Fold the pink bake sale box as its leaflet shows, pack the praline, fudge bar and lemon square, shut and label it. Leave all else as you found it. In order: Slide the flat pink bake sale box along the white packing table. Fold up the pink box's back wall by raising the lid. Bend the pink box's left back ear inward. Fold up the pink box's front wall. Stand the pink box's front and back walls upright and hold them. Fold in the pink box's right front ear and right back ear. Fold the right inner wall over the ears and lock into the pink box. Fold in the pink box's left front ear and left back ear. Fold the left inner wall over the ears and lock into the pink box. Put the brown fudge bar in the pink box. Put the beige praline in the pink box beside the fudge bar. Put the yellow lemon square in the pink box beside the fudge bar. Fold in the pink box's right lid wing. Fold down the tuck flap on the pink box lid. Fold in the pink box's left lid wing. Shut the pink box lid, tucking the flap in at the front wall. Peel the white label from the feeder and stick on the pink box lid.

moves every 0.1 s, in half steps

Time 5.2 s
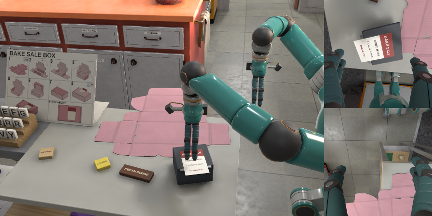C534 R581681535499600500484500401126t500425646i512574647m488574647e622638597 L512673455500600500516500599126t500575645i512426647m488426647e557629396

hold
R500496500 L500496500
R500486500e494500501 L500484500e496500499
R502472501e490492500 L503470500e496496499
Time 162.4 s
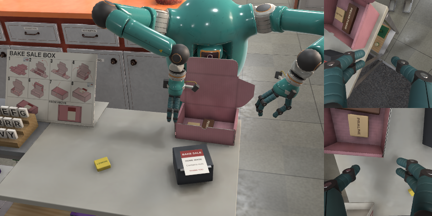C534 R500683511489599498489497401073t500455646i512544646m488544646e441597542 L584679496460591511591538519052t500535646i512467647m488466646e658620545

R403496457504476495500e437516546
R403498457502476497500e449516540
R405502454501478496500e458518534
R409506449501478496500e469516527
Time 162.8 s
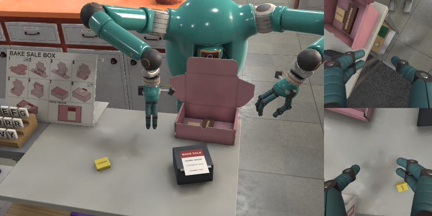C534 R477683500494600498507499400073t500455646i512544646m488544646e429601551 L584679496460591511591538518052t500535646i512467647m488466646e658620545

R410512447500478497500e478518516
R411514446500480497500e485522507
R410516443501480496500e493518500
R410516443501480496500
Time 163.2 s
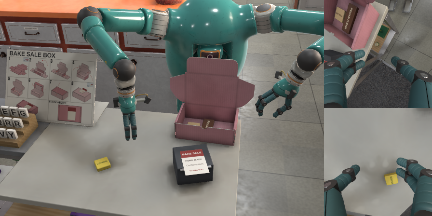C534 R457686488497600499522499402073t500455646i512544646m488544646e425605553 L584679496460591511591538518052t500535646i512467647m488466646e658620545

R412514444500480497500
R415514446500480497500
R422512451500482497500
R441510462500486497500
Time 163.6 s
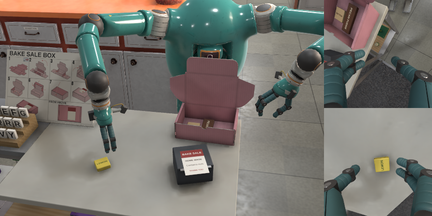C534 R441688477500600499534499406073t500455646i512544646m488544646e427611549 L584679496460591511591538519052t500535646i512467647m488466646e658620545

R461506475498490499500
R482504487
R494500495
hold
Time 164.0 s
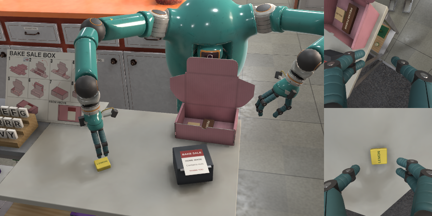C534 R434690472501600499539498408073t500455646i512544646m488544646e428613546 L584679496460591511591538518052t500535646i512467647m488466646e658620545

hold
R500512500
R500526500
R500542497
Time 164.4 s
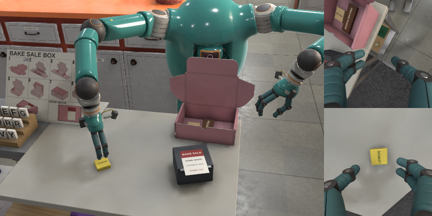C534 R434692472501600499539498408073t500455646i512544646m488544646e428615546 L584679496460591511591538518052t500535646i512467647m488466646e658620545

R501552496e509518484
R501552496
R500546497
R501538498
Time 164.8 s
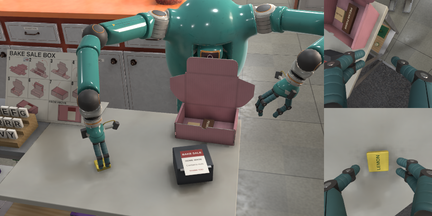C534 R434703472501600499539498408073t500455646i512544646m488544646e430619543 L584679496460591511591538518052t500535646i512467647m488466646e658620545

R501532498
R500522500
R500514500
hold
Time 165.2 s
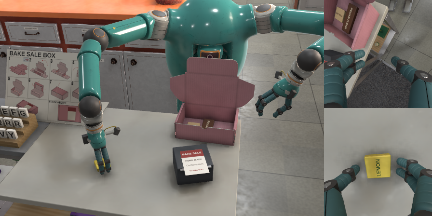C534 R434708472501600499539498408073t500455646i512544646m488544646e430622542 L584679496460591511591538518052t500535646i512467647m488466646e658620545

R500502500
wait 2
R500502500t500505500i500495500m500495500
hold
Rt500505500i500495500m500495500
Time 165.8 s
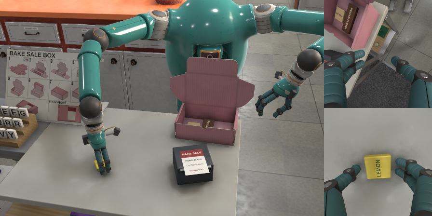C534 R434709472501600499539498408067t500457646i512541646m488541646e430622542 L584679496460591511591538518052t500535646i512467647m488466646e658620545

Rt500505500i500495500m500495500
Rt500505500i500495500m500495500
Rt500505500i500495500m500495500
Rt500505500i500495500m500495500
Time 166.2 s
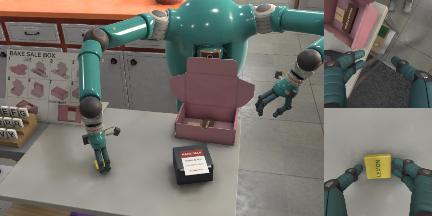C534 R434709472501600499539499408058t500461646i512536646m488536646e430622542 L584679496460591511591538518052t500535646i512467647m488466646e658620545

Rt500505500i500495500m500495500
Rt500505500i500495500m500495500
Rt500505500i500495500m500495500
Rt500505500i500495500m500495500
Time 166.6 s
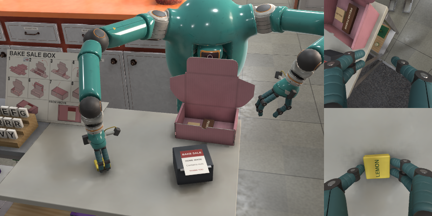C534 R434709472501600499539499408048t500466646i512530647m488530646e430622542 L584679496460591511591538518052t500535646i512467647m488466646e658620545

Rt500501500i500495500m500495500
Rt500503500i500499500m500499500
Rt500507498i500497499m500497499
Rt500509498i500497499m500497499
R500498500i500495499m500495499
R500488500
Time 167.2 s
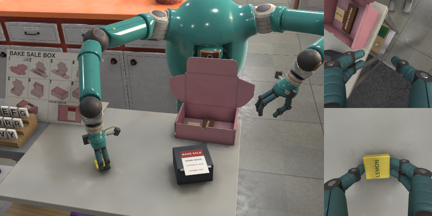C534 R434708472501600499539498408046t500467645i512530647m488530646e430622542 L584679496460591511591538519052t500535646i512467647m488466646e658620545

R500468500
R502452501
R511442505502502501500
R525438510502506501500e495460514
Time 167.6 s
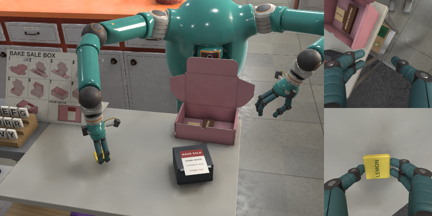C534 R436698472500600499538499408046t500467645i512530647m488530646e429618544 L584679496460591511591538519052t500535646i512467647m488466646e658620545

R552448517500510500500e497460515
R573462525500514500500e497464515
R587478533502518501500e500472510
R593474532500520500500e503474507
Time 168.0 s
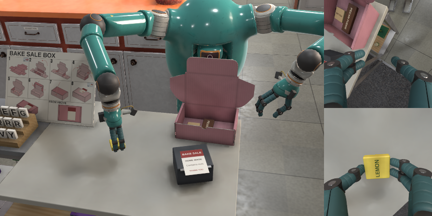C534 R452690478500600498528499404046t500467645i512530647m488530646e428610547 L584679496460591511591538518052t500535646i512467647m488466646e658620545

R594478533500520500500e509472501
R596480534501520498500
R595478532501520498500
R597478533500520500500
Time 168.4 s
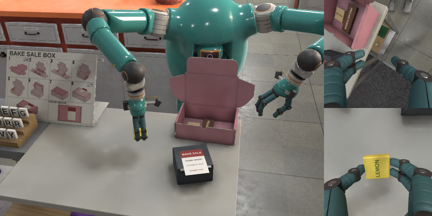C534 R472685486500600498513498401046t500467645i512530647m488530646e431605547 L584679496460591511591538519052t500535646i512467647m488466646e658620545

R596478534500520500500
R594482533501520498500e534476480
R595486532501518498500
R597490530500516500500
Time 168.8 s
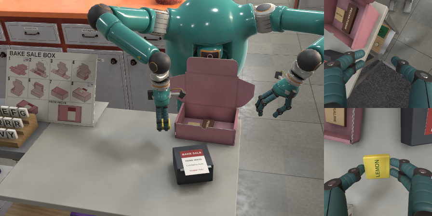C534 R490682492500600498501498400046t500467645i512530647m488530646e438600543 L584679496460591511591538518052t500535646i512467647m488466646e658620545

R597496530500516500500
R597502530500516500500e558486468
R599504530500514500500e569486466
R599504530500514500500e569488469
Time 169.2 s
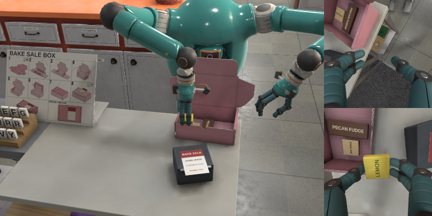C534 R514682500499600498488498401046t500467645i512530647m488530646e450597536 L584679496460591511591538518052t500535646i512467647m488466646e658620545

R598502528501514498500e570492471
R598502528501514498500e575490475
R597504530500514500500
R594506531500514500500
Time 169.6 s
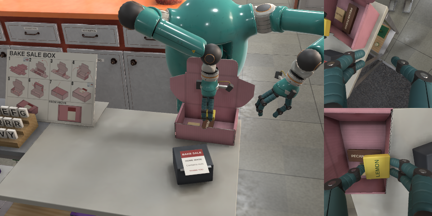C534 R535683507499600499478499402046t500467645i512530647m488530646e467595530 L584679496460591511591538518052t500535646i512467647m488466646e658620545

R581512528498510499500
R559518528498508499500
R534518522
R517516514
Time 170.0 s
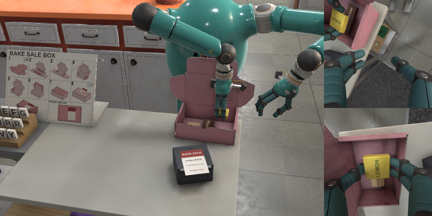C534 R546686512499600498473498404046t500467645i512530647m488530646e478596527 L584679496460591511591538518052t500535646i512467647m488466646e658620545

R504510508
hold
hold
hold
R500510500
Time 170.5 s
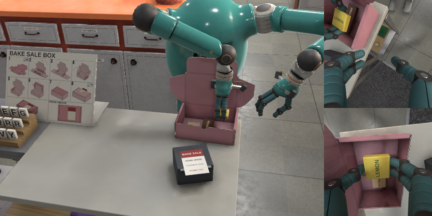C534 R546687513499600498473498404046t500467645i512530647m488530646e479597527 L584679496460591511591538518052t500535646i512467647m488466646e658620545

R502522501
R502542501e515514493
R502556501
R502560501
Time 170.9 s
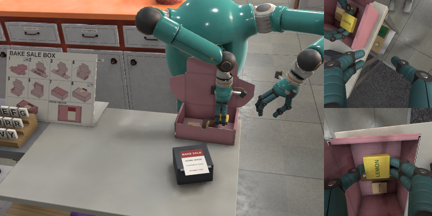C534 R547695513499600498473498404046t500467645i512530647m488530646e481600525 L584679496460591511591538519052t500535646i512467647m488466646e658620545

R500560500
R501550498
R500536500
R500522500
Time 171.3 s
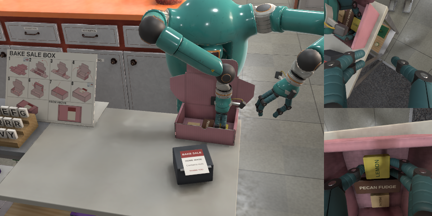C534 R547706513500600499473498404046t500467645i512530647m488530646e484607523 L584679496460591511591538519052t500535646i512467647m488466646e658620545

R500512500
hold
hold
hold
R500498500t500503500i500497500m500497500
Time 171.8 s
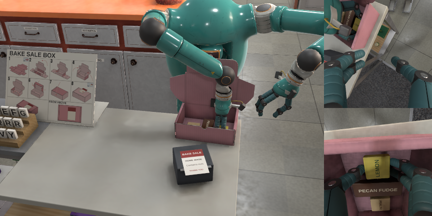C534 R547708513500600498473498404046t500467645i512530647m488530646e484608523 L584679496460591511591538518052t500535646i512467647m488466646e658620545

R500496500t500501500i500499500m500499500
R500492500t500499500i500502500m500502500
R500488500t500497500i500503500m500503500
R500476500t500496500i500504500m500504500
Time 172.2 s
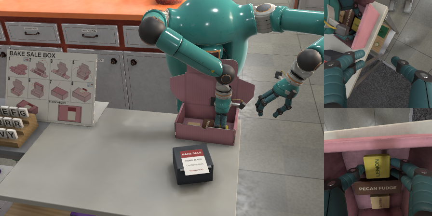C534 R547706513500600498473498404050t500465645i512532647m488532647e483607523 L584679496460591511591538518052t500535646i512467647m488466646e658620545

R500460500t500496500i500504500m500504500e494474508
R498438499t500498500i500505500m500504500e491462513 Le500494503
R500424497m500503500e487458515
R499422494i500502500e484460516
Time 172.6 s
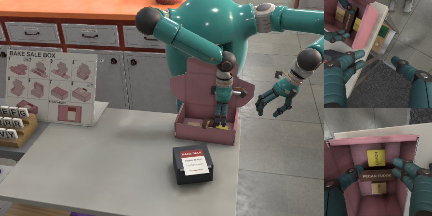C534 R547692512500600498473498404057t500462645i512536647m488536647e481600526 L584679496460591511591538518052t500535646i512467647m488466646e658619545

R498438496e486472512
R500462497e494482508
R500490500e500494503
R500500500502500501500
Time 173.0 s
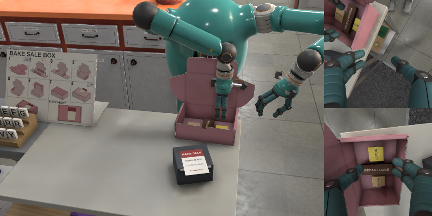C534 R546685512500600498473498404057t500462645i512537647m488536647e479596527 L584679496460591511591538519052t500535646i512467647m488466646e658619545

hold
hold
R484498496501498496500t500496500i500504500m500505500
R464496489499496492500t500488500i500513500m500513500
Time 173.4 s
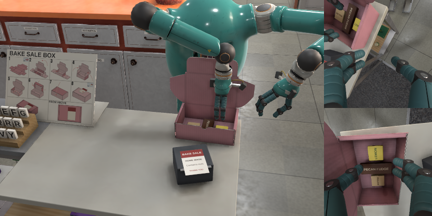C534 R544685511501600499474499403062t500460645i512538647m488539647e478596528 L585679496460591511591538518052t500535646i512467647m488466646e658619545

R436494479499494484500t500480500i500520500m500520500
R414492475498490479500t500476500i500525500m500525500
R398490474497486473500t500473499i500523500m500523500e362516544
R394488476498482469500t500476496i500524495m500524495e359526559
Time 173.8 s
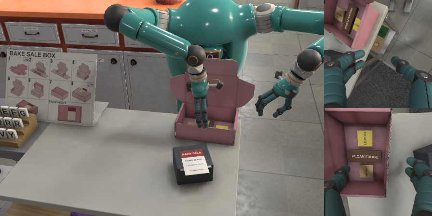C534 R526683505518598498483501402121t500430646i512567647m488567647e454598533 L584679496460591511591538518052t500535646i512467647m488466646e658619545

R393486477498480464500t500475489i500527488m500527488e365536571
R394484480498478462500t500481489i500524487m500524487
R400484485496478460500t500485490
R414484493496478460500
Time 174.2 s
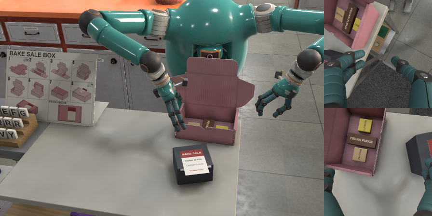C534 R505679502545589501499502400126t500407634i512593635m488593635e427607550 L584679496460591511591538518052t500535646i512467647m488466646e658619545

R438486497496482468500
R463490500496486478500
R486494499498492489500
R497498500
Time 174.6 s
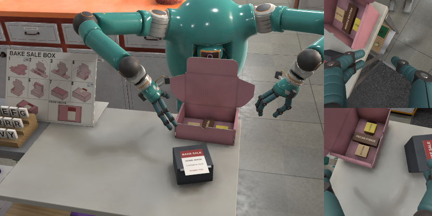C534 R498677501557582504507500400126t500405632i512594634m488594634e420611558 L584679496460591511591538519052t500535646i512467647m488466646e658619545

hold
hold
R497512500
R496524502
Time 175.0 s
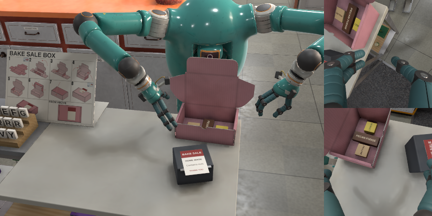C534 R498679502557582504507500400126t500405632i512594634m488594634e420611558 L584679496460591511591538518052t500535646i512467647m488466646e658619545

R493540503
R490548503
R490542500
R493530500e504502495
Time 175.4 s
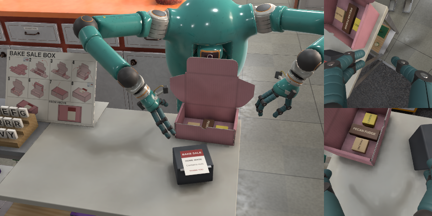C534 R496687502557582504507500400126t500405632i512594634m488594634e419614557 L584679496460591511591538518052t500535646i512467647m488466646e658619545

R497514500e504500495
hold
R499500502
hold
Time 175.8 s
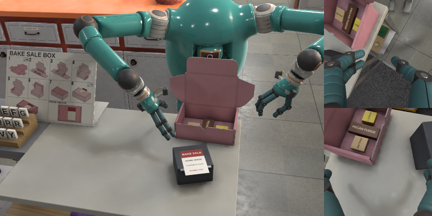C534 R496689502557582504507500400126t500405632i512594634m488594634e420614557 L584679496460591511591538518052t500535646i512467647m488466646e658619545

R500500500
hold
hold
R501498498
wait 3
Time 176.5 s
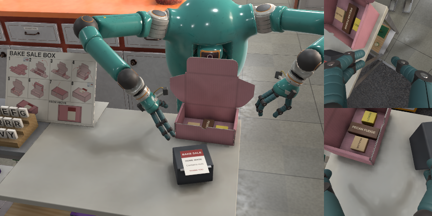C534 R496688502557582504507500400126t500405632i512594634m488594634e420614557 L584679496460591511591538518052t500535646i512467647m488466646e658619545

B500502497
B499506490
B497513479
B496520468
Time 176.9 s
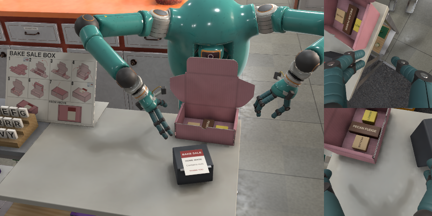C534 R494688505557582502503500400126t500405632i512594634m488594634e420614561 L582679495460591513591538515052t500535646i512467647m488466646e658619542

B495526458
B495531451
B494534446
B494534445
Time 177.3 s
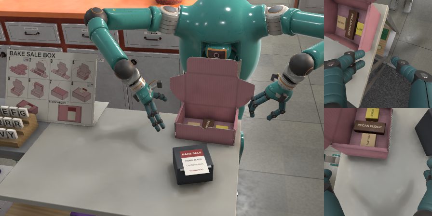C534 R491688516557582493488500401126t500405632i512594634m488594634e425614581 L576679493463591519593538501052t500535646i512467647m488466646e658619529

B495534445
B495532449
B495529454
B496524461
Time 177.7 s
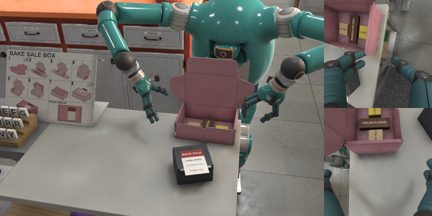C534 R489688527555582485473500404126t500405632i512594634m488594634e434614602 L570679492466591524592538487052t500535646i512467647m488466646e656619514

B497518470
B498511481
hold
hold
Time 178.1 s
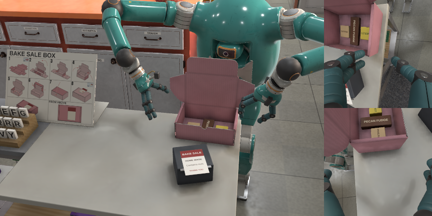C534 R488688531554582482469500405126t500405632i512594634m488594634e439614610 L568679491467591526591538483052t500535646i512467647m488466646e654619508

hold
hold
hold
R507506497499500494500 L505492511502496501500t500504499i500496500m500496500
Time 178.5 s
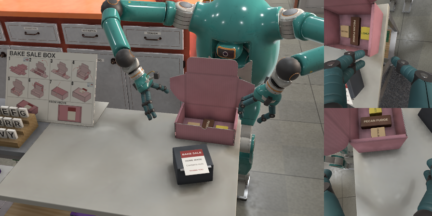C534 R488688530555582482469500405126t500405632i512594634m488594634e438614610 L568679492467591526591538483052t500535646i512466647m488466646e654619509

R511514495495498486500 L508482523503490502500t500505499i500495500m500495500
R519526491492498477500 L514468539506484502500t500504500i500495500
R525534489489498467500 L519456556509478504500
R529538487488496465500 L524452566513470507500
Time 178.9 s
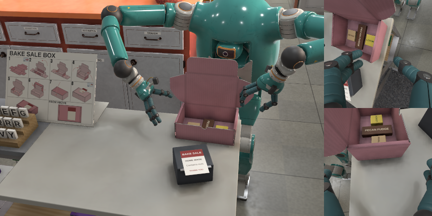C534 R493693529568571479470501404126t500405632i512594634m488594634e438621608 L570673499462589525591541495061t500540646i512462647m488462646e662616513

R528536485487496466500e497570490 L526452570515464506500
R523528489490498473500e499566494 L527454571517458507500
R514520495494498481500e500548500 L527458569519454508500
R507508497497500490500 L522468558519454508500
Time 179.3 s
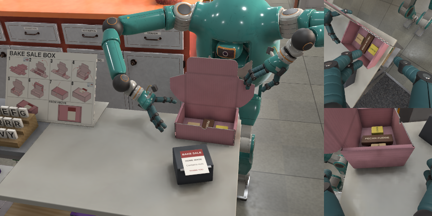C534 R498699527581553477473500404126t500405632i512594634m488594634e437634607 L576662516448583521584545532062t500540646i512461647m488461646e677610524

L519482546519458508500
L512492528514468508500
L507500515509480504500
L502502504506490502500
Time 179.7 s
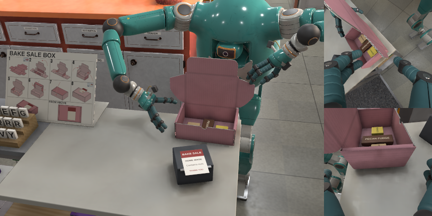C534 R498699527581553476472500404126t500405632i512594634m488594634e437635607 L578660521440579516573545552062t500540646i512461647m488461646e685609533

L500500500
hold
L500500500
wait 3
R499502502500498500500
hold
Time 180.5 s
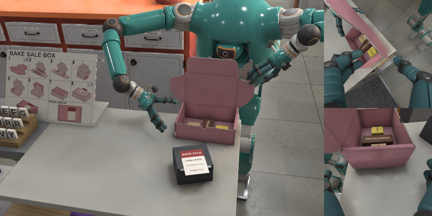C534 R498699527582553477473500404126t500405632i512594634m488594634e437635607 L578660521440578516572544553062t500540646i512461647m488461646e685609533

hold
hold
R507502497500500497500
R514506495498500496500
R523512492496500492500e503534500
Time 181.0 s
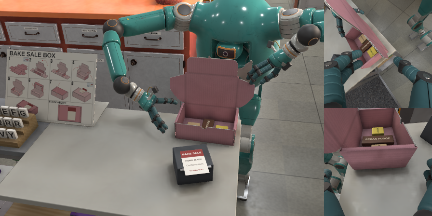C534 R499700526582552477473500404126t500405632i512594634m488594634e438636606 L578660521440578516572544553062t500540646i512461647m488461646e685609533

R530516492497500488500e505548496
R533520492498502486500e507552497
R533518489497502488500e508552499
R526514491497500490500e508542499
